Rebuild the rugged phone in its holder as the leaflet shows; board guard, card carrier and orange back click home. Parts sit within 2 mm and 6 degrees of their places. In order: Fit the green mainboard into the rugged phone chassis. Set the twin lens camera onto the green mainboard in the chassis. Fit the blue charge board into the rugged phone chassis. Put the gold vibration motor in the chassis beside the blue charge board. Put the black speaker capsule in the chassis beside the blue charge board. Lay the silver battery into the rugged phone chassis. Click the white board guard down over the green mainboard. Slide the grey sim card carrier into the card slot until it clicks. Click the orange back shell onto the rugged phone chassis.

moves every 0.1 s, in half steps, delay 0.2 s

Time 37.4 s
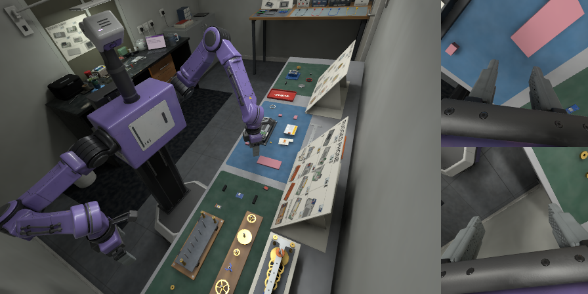C545 R397667309500600500562500422094e317631324 L511684413501600501529500404047e484572468

L418502342498412500500
L424502352498416502500
L431506366498424502500
L445516393498438500500
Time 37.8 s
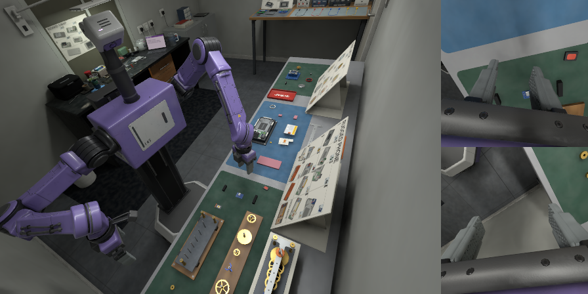C545 R397667309500600500562500422094e317631324 L499684388501600501570500429047e473574446

L458530419498454500500
L475538449498472500500
L487540474
L496528490
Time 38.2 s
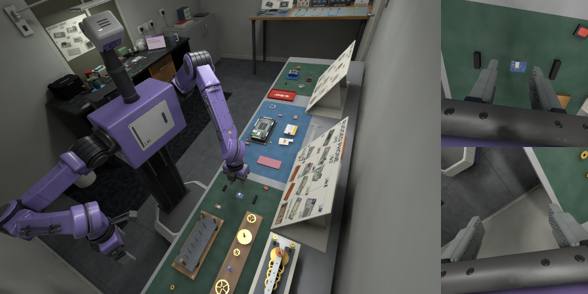C545 R397667309500600500562500422094e317631324 L491687374500600501587500451047e468578435

hold
L500506500
hold
hold
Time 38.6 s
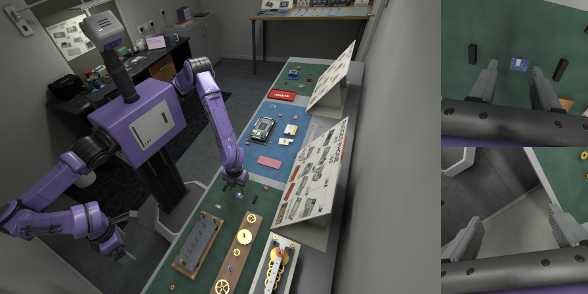C545 R397667309500600500562500422094e317631324 L491692372500600500589500454047e467582432

hold
L504512496500500500480
L506522494500500500470
L506532492e514526488
L506536492e518528490
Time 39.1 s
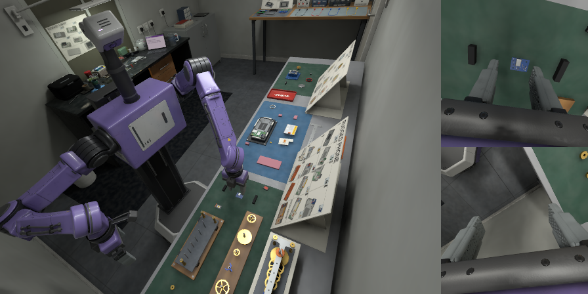C545 R397667309500600500562500422094e317631324 L491692372500600500589500454045e467582431

L504532496e518524494
L502526498e516520498
Le512512500
hold
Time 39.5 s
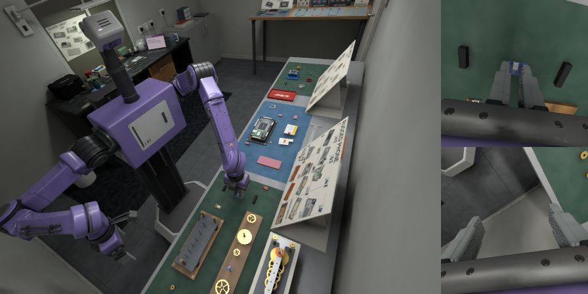C545 R397667309500600500562500422094e317631324 L492698371500600500589500454017e470587430

hold
hold
L500500500
hold
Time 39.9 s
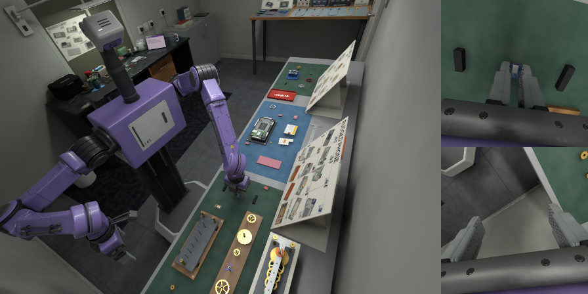C545 R397667309500600500562500422094e317631324 L492699371500600500589500454017e471588430

L500500500500498500490
hold
hold
hold
L500496500500500500497
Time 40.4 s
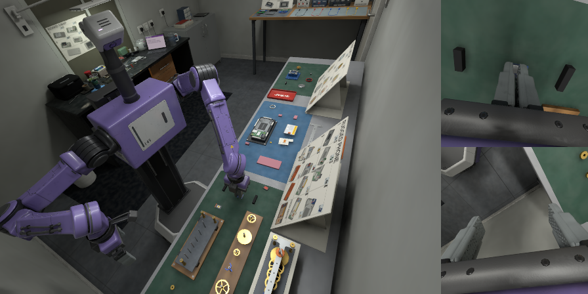C545 R397667309500600500562500422094e317631324 L492699371500600500589500455008e471588430

L500478500
L502454504
L511426526
L523412555
L540428595500502500500
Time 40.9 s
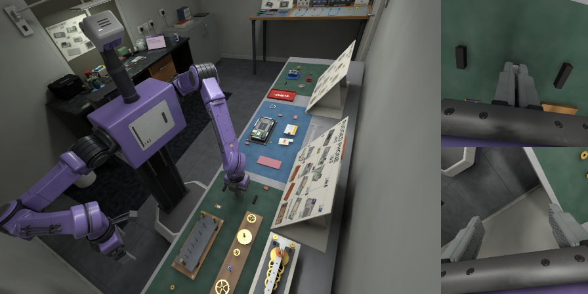C545 R397667309500600500562500422094e317631324 L492697370500600500589500455008e471587431

L553454629
L564480654
L568494664
L570500668
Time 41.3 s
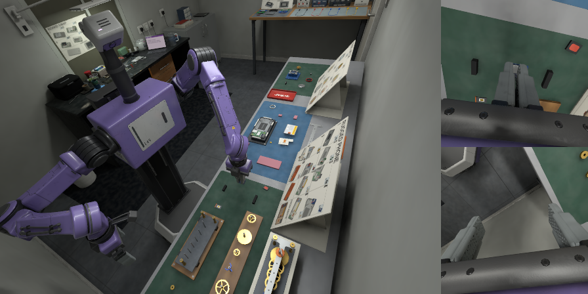C545 R397667309500600500562500422094e317631324 L497685382500600500589499455008e472576442

L568502670
L568502670
L568502670500502500500
L570502670
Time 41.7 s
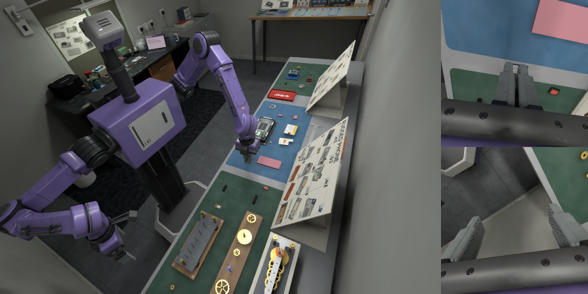C545 R397667309500600500562500422094e317631324 L509684411500600499589500454008e478568464

L570502670
L570502670
L570502670
L570502670504502500500
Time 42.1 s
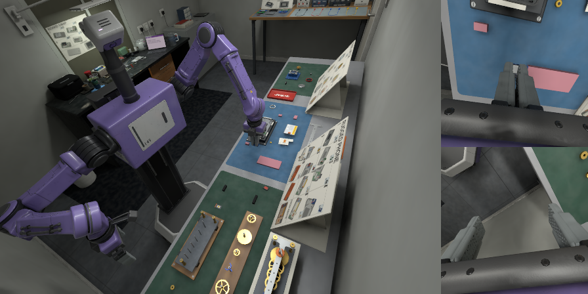C545 R397667309500600500562500422094e317631324 L518684434500600499589499454008e480568478

L568504666
L564504658
L558504644
L549510621
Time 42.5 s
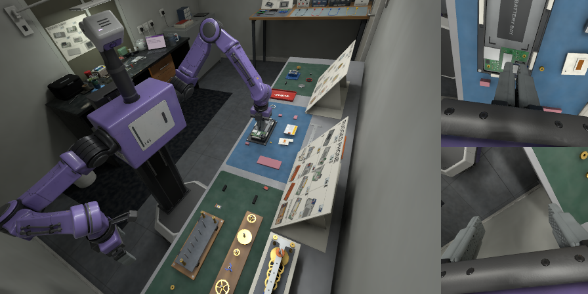C545 R397667309500600500562500422094e317631324 L529684460500600499588500453008e481570496

L539518599
L526530567e514520512
L515534536e516516494
L508528514e514508488
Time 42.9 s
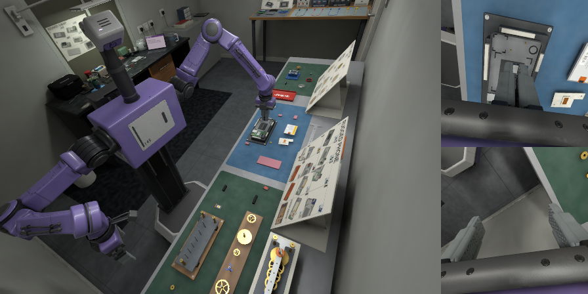C545 R397667309500600500562500422094e317631324 L537685480500600499588500453008e480574507

Le508504492
hold
L500502502
hold
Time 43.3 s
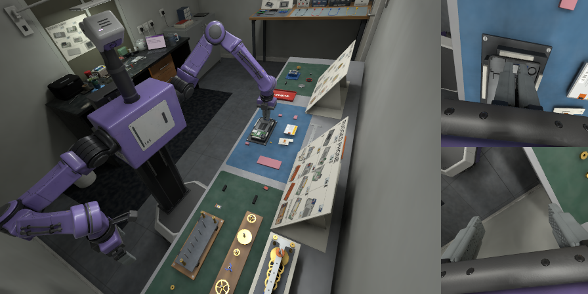C545 R397667309500600500562500422094e317631324 L539690485500600500588500453008e483576507

hold
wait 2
L500502498
L500506498
L500510498
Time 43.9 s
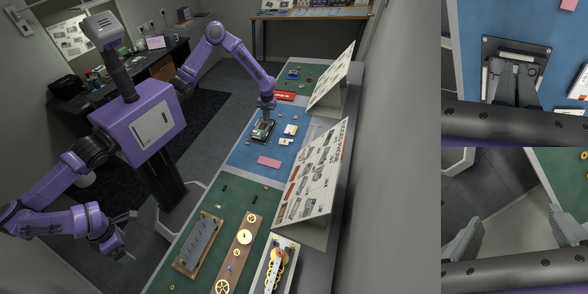C545 R397667309500600500562500422094e317631324 L539690485500600500588500453008e483576506

L500512500
L500512500
L500512502
L500514500
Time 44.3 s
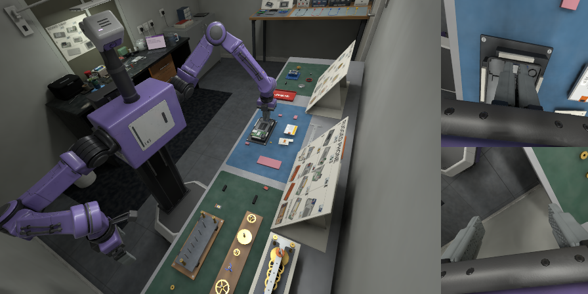C545 R397667309500600500562500422094e317631324 L539691485500600500588500453008e483577506

L502502500
L500502500
hold
hold
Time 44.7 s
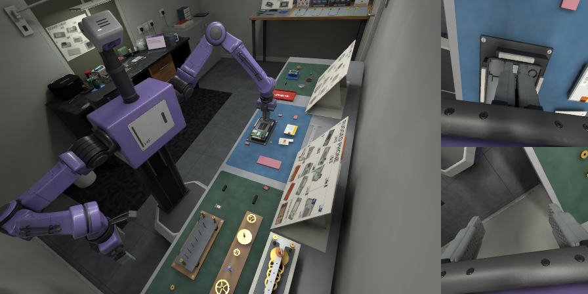C545 R397667309500600500562500422094e317631324 L539692485501600501588500453008e484577506

hold
hold
L500502500500500500505
L500502500498502500504
hold
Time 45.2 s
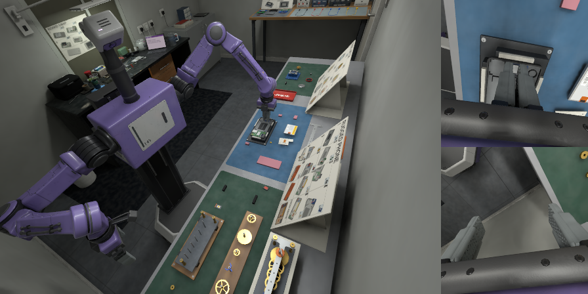C545 R397667309500600500562500422094e317631324 L539691485500600501588500453008e484577506

L500498500
L500496500500500500508
L500486500
L500472500500500500532
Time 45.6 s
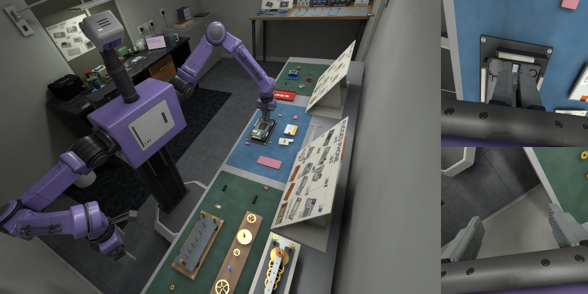C545 R397667309500600500562500422094e317631324 L539691485500600500588500452012e483577506

L498462500
L498456500
L498464500e484480494
hold
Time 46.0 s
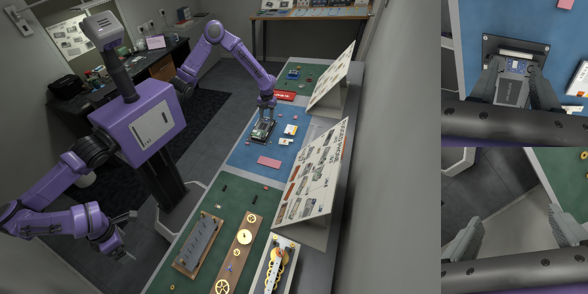C545 R397667309500600500562500422094e317631324 L538687485500600500588500452046e482575507

hold
hold
hold
L500500498500496500500
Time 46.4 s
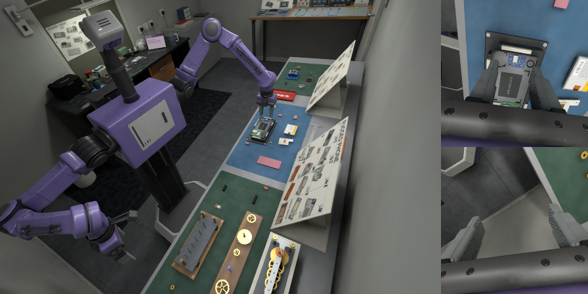C545 R397667309500600500562500422094e317631324 L538684485500600500588500452046e479573506

L500500482500482500500
L501500462500464500500
L502500438500442500500
L502500422500428500500
L502502412500418500500
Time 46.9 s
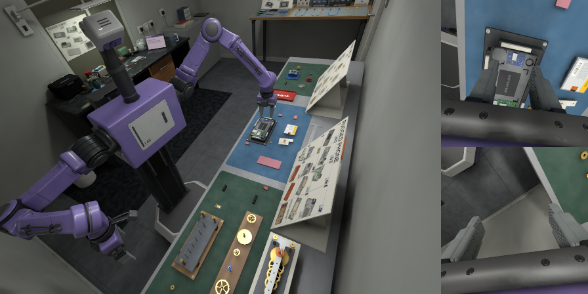C545 R397667309500600500562500422094e317631324 L538684483500600500591500459046e480572504

L502502408500416500500
L500502408500414500500
L500500408498414500500
L500502408498414500500
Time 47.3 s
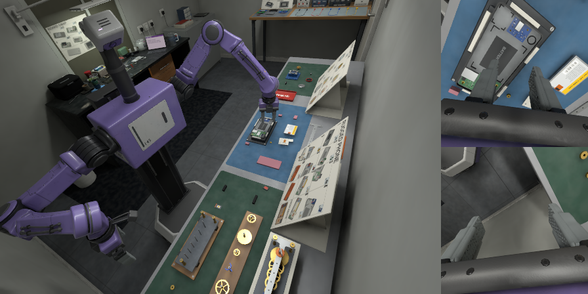C545 R397667309500600500562500422094e317631324 L539684470500600500600500499046e482570489

L500502408498414500500
L502504412498420500500
L502508422500428500500
L501516444500448500500
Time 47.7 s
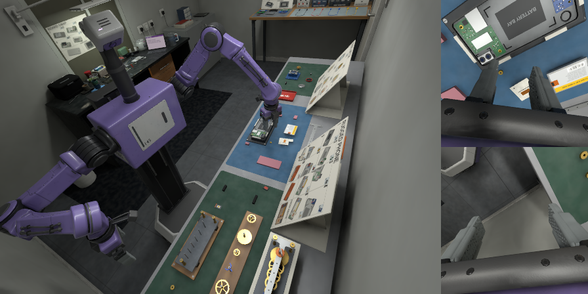C545 R397667309500600500562500422094e317631324 L539684456500600500589500545046e483570474

L499522466500468500500
L500520484498484500500
hold
hold
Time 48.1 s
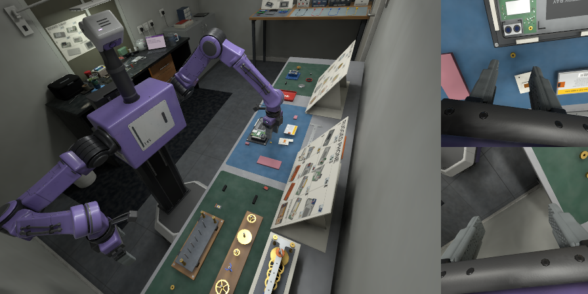C545 R397667309500600500562500422094e317631324 L540686445500600501570499571046e482572463

hold
hold
L500518502500500500486
L500536502500500500474
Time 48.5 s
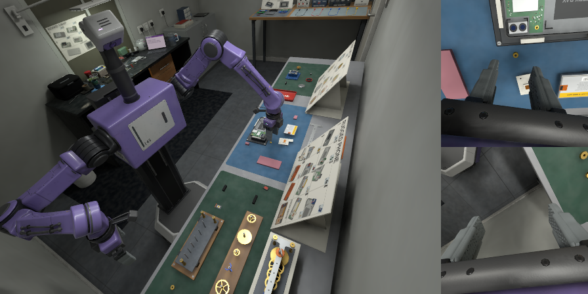C545 R397667309500600500562500422094e317631324 L540688444500600500568500573046e483573463

L500552502
L500556500
L500548500
L500538500
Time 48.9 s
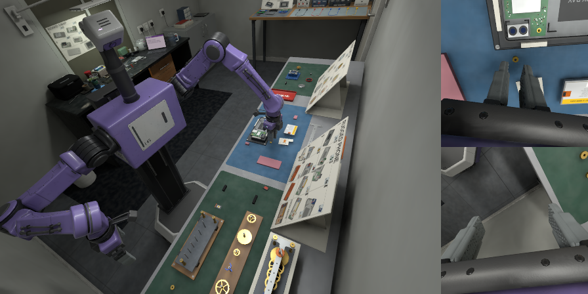C545 R397667309500600500562500422094e317631324 L540693445500600500568500573020e485575462

hold
L500512500500500500500
hold
hold
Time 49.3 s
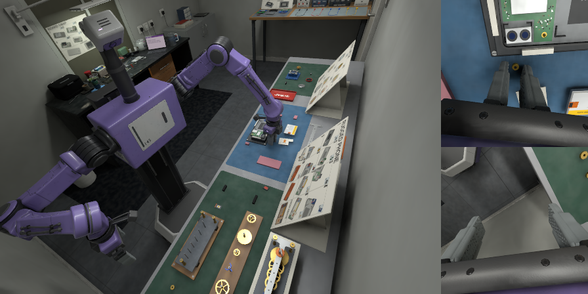C545 R397667309500600500562500422094e317631324 L540699445500600500568500573020e488579461

hold
hold
L500498500500500500488
hold
hold
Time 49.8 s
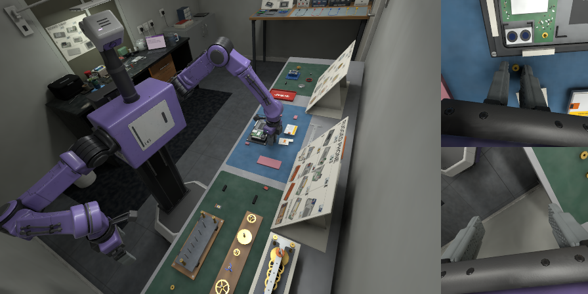C545 R397667309500600500562500422094e317631324 L540699445500600500568500573020e488580461

hold
L500488502
L500468502
L502442514500506500500
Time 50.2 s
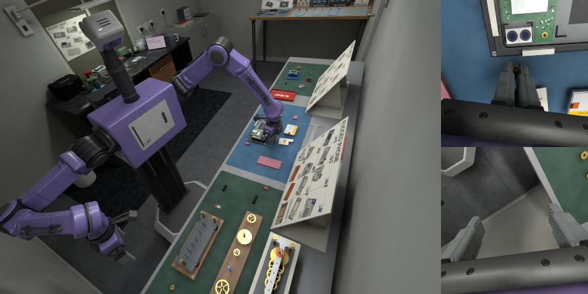C545 R397667309500600500562500422094e317631324 L540699445500600500568500573009e488580461

L505418534500516500500
L510420570500530500500
L517440610500548500500
L521468635500558500500
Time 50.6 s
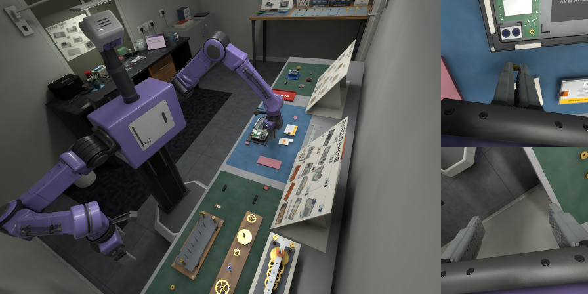C545 R397667309500600500562500422094e317631324 L540690447500600500571500570009e485575464

L522488641500560502500
L519504629500556502500
L515514608502546500500
L510524578502534500500
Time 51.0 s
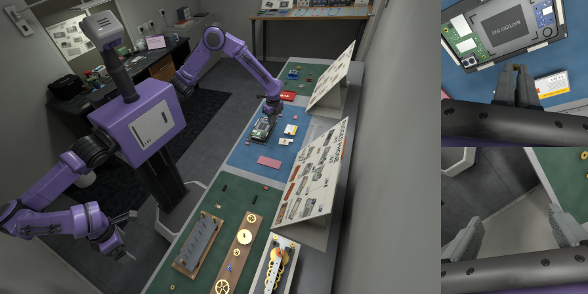C545 R397667309500600500562500422094e317631324 L543684467500600499589500546009e484571480

L507532546502520498500
L503532520
hold
hold
